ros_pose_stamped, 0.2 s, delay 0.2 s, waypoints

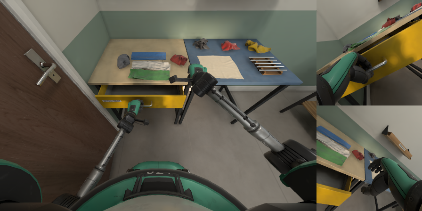R 544 -162 918, 42 -7 -91, 89 -15 42, 62, tips 14 8 124, 21 85 125, 4 86 126, -12 86 122, -28 88 109. L 517 113 698, 52 -19 -84, -85 0 -53, 0, tips 16 -41 123, 21 -57 124, 4 -56 123, -12 -54 121, -27 -59 110. Base. Head 0 50. Camera 123 0 1298, 56 0 -83, 0 -100 0
right_pose: {position: {x: 0.5441, y: -0.1617, z: 0.9179}, orientation: {x: 0.746, y: 0.630, z: 0.141, w: 0.163}}
right_gripper: {position: 0.0620}
right_thumb: {thumb_x: 0.0145, thumb_y: 0.0084, thumb_z: 0.1242}
right_index: {index_x: 0.0207, index_y: 0.0852, index_z: 0.1253}
right_middle: {middle_x: 0.0038, middle_y: 0.0855, middle_z: 0.1255}
right_ring: {ring_x: -0.0124, ring_y: 0.0859, ring_z: 0.1217}
right_little: {little_x: -0.0278, little_y: 0.0883, little_z: 0.1091}
left_pose: {position: {x: 0.5172, y: 0.1125, z: 0.6980}, orientation: {x: -0.658, y: 0.696, z: -0.256, w: 0.130}}
left_gripper: {position: 0.0005}
left_thumb: {thumb_x: 0.0164, thumb_y: -0.0408, thumb_z: 0.1227}
left_index: {index_x: 0.0210, index_y: -0.0571, index_z: 0.1241}
left_middle: {middle_x: 0.0044, middle_y: -0.0555, middle_z: 0.1232}
left_ring: {ring_x: -0.0120, ring_y: -0.0539, ring_z: 0.1213}
left_little: {little_x: -0.0274, little_y: -0.0592, little_z: 0.1095}
base: {forward: 0.0000, left: 0.0000, turn_left: 0.000}
head: {pan: 0.001, tilt: 0.872}

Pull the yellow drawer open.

right_pose: {position: {x: 0.5441, y: -0.1615, z: 0.9182}, orientation: {x: 0.746, y: 0.630, z: 0.141, w: 0.164}}
right_thumb: {thumb_x: 0.0146, thumb_y: 0.0084, thumb_z: 0.1243}
right_index: {index_x: 0.0205, index_y: 0.0855, index_z: 0.1253}
right_middle: {middle_x: 0.0038, middle_y: 0.0857, middle_z: 0.1256}
right_ring: {ring_x: -0.0124, ring_y: 0.0861, ring_z: 0.1217}
right_little: {little_x: -0.0270, little_y: 0.0874, little_z: 0.1091}
left_pose: {position: {x: 0.5172, y: 0.1145, z: 0.6984}, orientation: {x: -0.660, y: 0.694, z: -0.256, w: 0.129}}
left_gripper: {position: 0.0000}
left_thumb: {thumb_x: 0.0189, thumb_y: -0.0648, thumb_z: 0.1113}
left_index: {index_x: 0.0201, index_y: -0.0432, index_z: 0.1181}
left_middle: {middle_x: 0.0046, middle_y: -0.0510, middle_z: 0.1209}
left_ring: {ring_x: -0.0117, ring_y: -0.0517, ring_z: 0.1204}
left_little: {little_x: -0.0277, little_y: -0.0571, little_z: 0.1088}
base: {forward: -0.0005, left: 0.0000, turn_left: 0.000}
